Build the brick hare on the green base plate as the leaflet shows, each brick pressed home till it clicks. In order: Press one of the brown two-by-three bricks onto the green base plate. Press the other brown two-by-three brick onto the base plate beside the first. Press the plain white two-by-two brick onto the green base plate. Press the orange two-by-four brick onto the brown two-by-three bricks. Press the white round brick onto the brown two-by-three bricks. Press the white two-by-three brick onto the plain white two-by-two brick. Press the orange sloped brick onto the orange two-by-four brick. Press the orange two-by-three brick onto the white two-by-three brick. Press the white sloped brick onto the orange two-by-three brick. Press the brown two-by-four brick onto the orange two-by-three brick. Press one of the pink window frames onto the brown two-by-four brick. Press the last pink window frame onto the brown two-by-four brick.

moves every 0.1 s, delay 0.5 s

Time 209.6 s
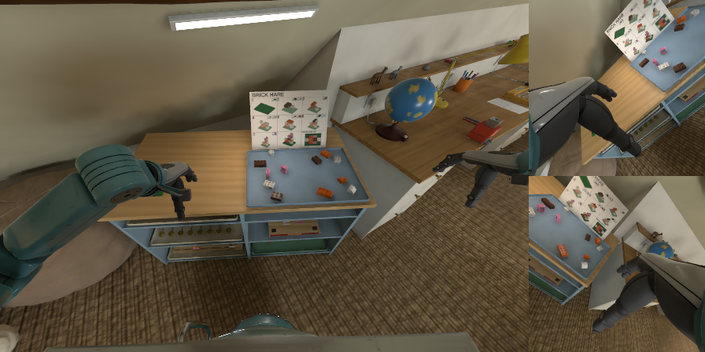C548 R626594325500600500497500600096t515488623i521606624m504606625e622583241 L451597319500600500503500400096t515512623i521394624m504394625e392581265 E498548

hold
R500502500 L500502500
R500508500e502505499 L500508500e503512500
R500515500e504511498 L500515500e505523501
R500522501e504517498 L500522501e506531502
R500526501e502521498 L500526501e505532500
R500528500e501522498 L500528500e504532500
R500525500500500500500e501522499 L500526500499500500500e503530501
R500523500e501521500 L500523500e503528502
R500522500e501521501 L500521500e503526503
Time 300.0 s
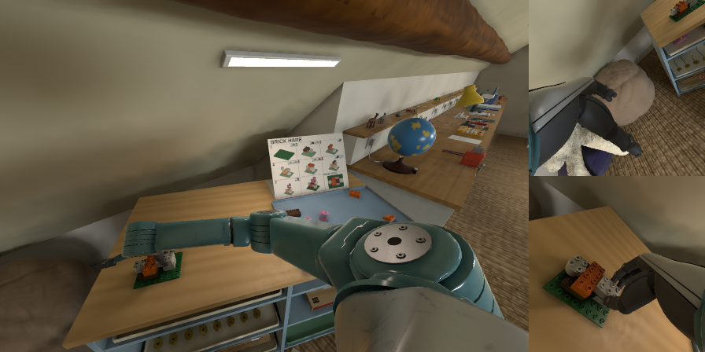C530 R425629341500600500473500596025t517527624i524568625m506567625e504585328 L377593184500600500562500422096t515512623i521394624m504394625e433576116 E445530

R500500500500496500500
R500501500
R500502500
hold
hold
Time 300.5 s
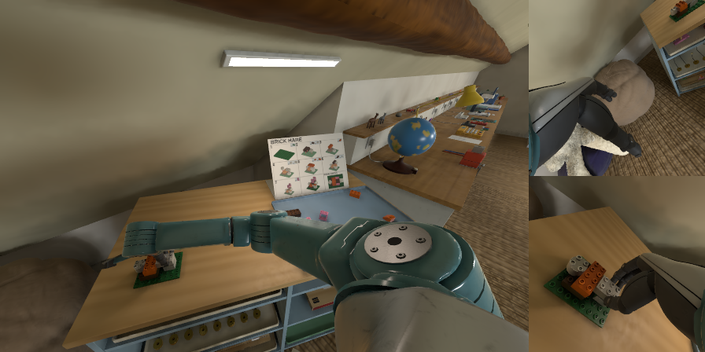C530 R425629341500600500471500596025t516527624i524568625m506567625e505585328 L377593184500600500563500422096t515512623i521394624m504394625e433576116 E445530

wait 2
R500503500
R500505500
R500508500
R500510500
R501512500
R501511500e501500500
R501511500
hold
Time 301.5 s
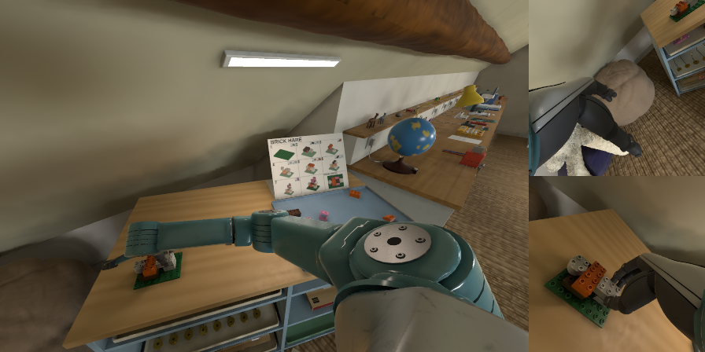C530 R425629341500600500469500595025t516527624i524567625m506567625e505585329 L377593184500600500563500422096t515512623i521394624m504394625e433576116 E445530

R500508500
R500506500
R500504500
R501503500
R500502500
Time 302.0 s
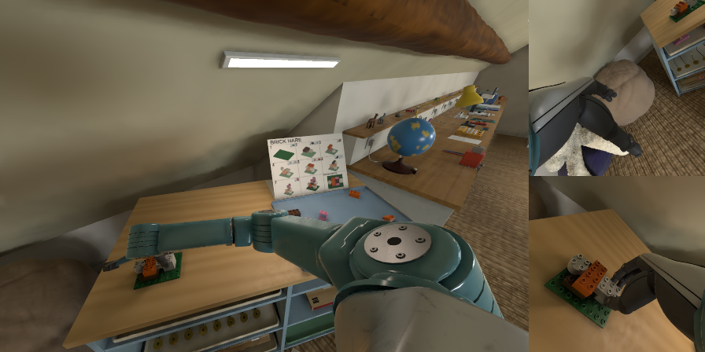C530 R424630341499600501469499595025t516527624i524567625m506567625e505585329 L376594185500600500562500422096t515512623i521394624m504394625e433576116 E445530

hold
hold
Rt501517495i499492498m500492497
R500502500t500501500i500499500m500499500
R500501500t500499500i500501500m500501500
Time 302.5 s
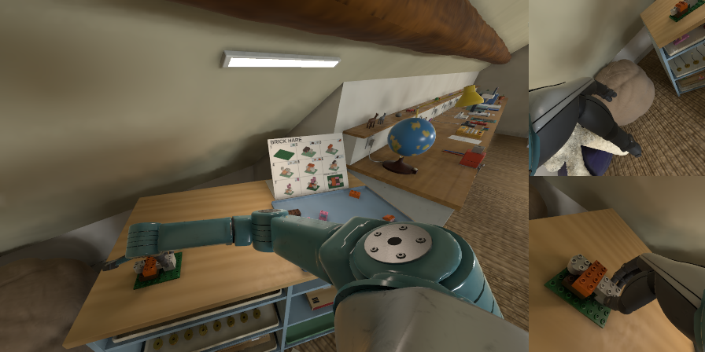C530 R425630341500600500469500595025t516527624i524567625m506567625e505585329 L377594184500600500563500422096t515512623i521394624m504394625e433576116 E445530

R500499500t500499500i500502500m500502500
R501494500t500499500i500502500m500502500
R502488500t500498500i500503500m500502500
R511481502500502500500t500491500i500508500m500508500
R522479506500504500500i500507500
R538485510500507500500t499494500m500505500
R552493513500510500500i500501500
R561498515500512499500e548499517
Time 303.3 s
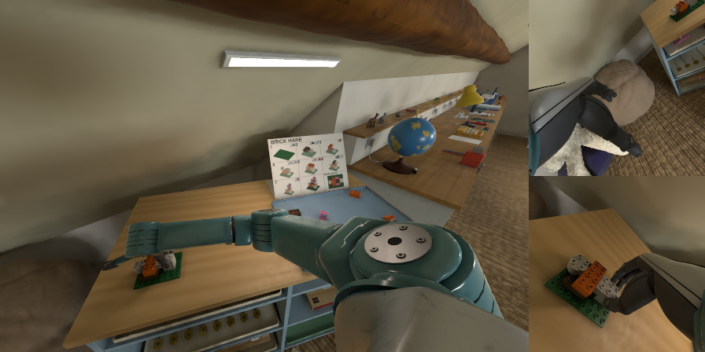C530 R425629341500600500469500595031t516524624i524570625m506570625e505585329 L377594184500600500562500422096t515512623i521394624m504394625e433576116 E445530

R564500516500512499500e551495516
R564501517500512499500t500501500
R564501516499513500500
R565500516499513500500
R565500516500513499500
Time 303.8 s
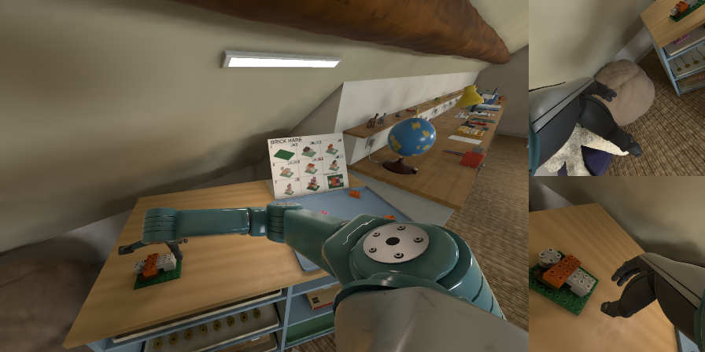C530 R440621345500600500478500598046t515516624i524577626m507577625e517584335 L377594184500600500562500422096t515512623i521394624m504394625e433576116 E445530

R564500517500512499500
R563501516500512499500
R564500516500512499500
R564500516500512499500
R564500516499513500500
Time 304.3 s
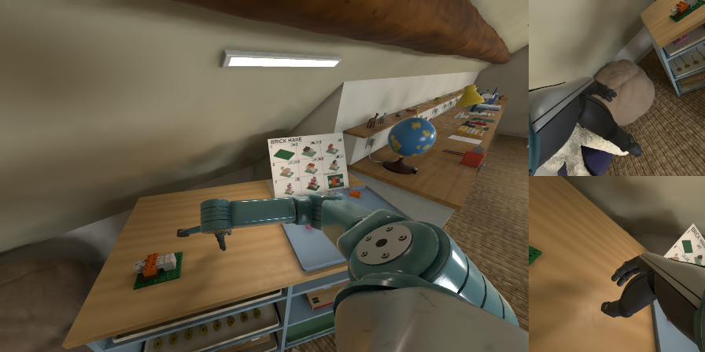C530 R473621353499600500500500600046t515516624i524577626m507577625e545579341 L377593184500600500562500422096t515512623i521394624m504394625e433576116 E445530

R564499516499513500500e525428488
R564499517500512500500
R564499517500512500500
R564500516500512499500
R564499516500513499500
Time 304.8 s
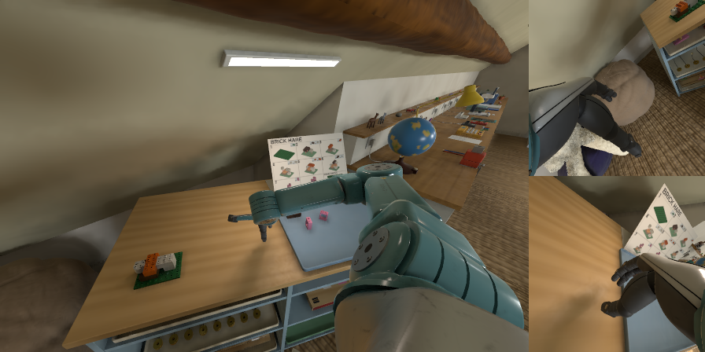C530 R506621361500600500522499598046t515517624i524577626m507577625e572557340 L377593184500600500562500422096t515512623i521394624m504394625e433576116 E445530

R564500516500513500500
R564500517500512500500
R564500517500512499500
R564499516500512499500
R564500515500512499500
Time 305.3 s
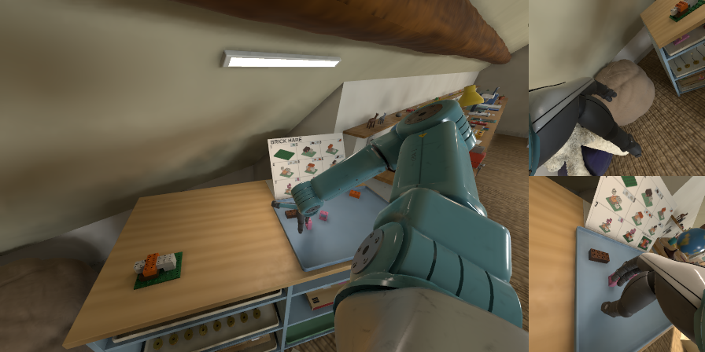C530 R539621370500600500543500590046t515517624i524577626m507577625e581525332 L377593184500600500563500422096t515512623i521394624m504394625e433576116 E445530

R564500516500512500500
R564500516500512500500
R564499516500512499500
R563500516500513499500
R563500516501513499500
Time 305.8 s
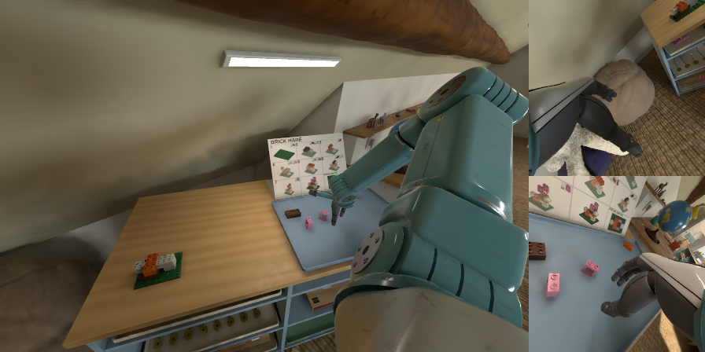C530 R576621379500600500564500577046t515517624i524577626m507577625e584513325 L377593184500600500562500422096t515512623i521394624m504394625e433576116 E445530

R563500516501512499500
R560501515500511500500
R548506513500509500500
R533511509500507500500
R517513505
